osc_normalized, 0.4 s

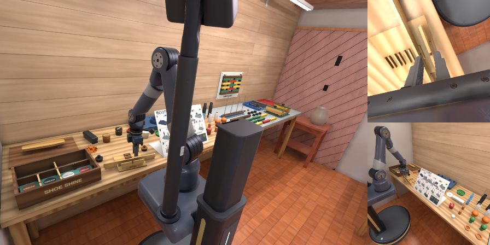R 375 81 98, 0 1 -100, -98 18 0, 22. Base. Camera -440 472 688, 69 -61 -39, -61 -78 12

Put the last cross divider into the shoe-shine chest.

[-0.004, -0.023, -0.063, 0.004, -0.002, 0.062, 0.60, 0.000, 0.000, 0.000]
